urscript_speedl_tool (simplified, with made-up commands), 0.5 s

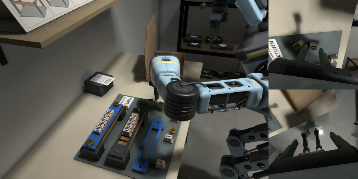R 385 419 1028, 0 100 0, 50 0 87, 110. L 101 636 799, -1 100 0, 78 1 -62, 40. Base. Camera 694, -3 58 81, 100 4 0

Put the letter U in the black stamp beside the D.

right: speedl(in_tool([0.000, 0.000, 0.000, 0.00, 0.00, 0.00]), a=5)
right: rq_move(0)
left: speedl(in_tool([0.001, 0.001, 0.048, 0.00, 0.00, 0.00]), a=5)
left: rq_move(163)
set_base([0.000, 0.000, 0.000])
